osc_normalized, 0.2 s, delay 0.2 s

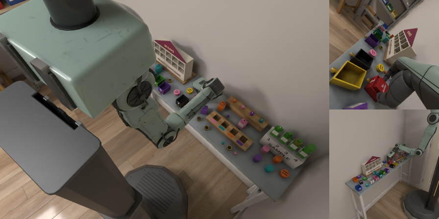R 594 9 57, 23 -11 -97, 42 91 0, 23, tips 19 27 148, 20 84 150, 8 54 75, -14 52 67. Base. Camera -109 -265 1008, 43 34 -83, 59 -80 -2

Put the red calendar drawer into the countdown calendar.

[0.002, -0.062, 0.102, 0.000, -0.014, 0.000, 0.36, 0.006, -0.032, 0.000, 0.000, 0.041, 0.000, 0.000, -0.004, 0.043, 0.000, -0.012, 0.032, 0.000, 0.000, 0.000]
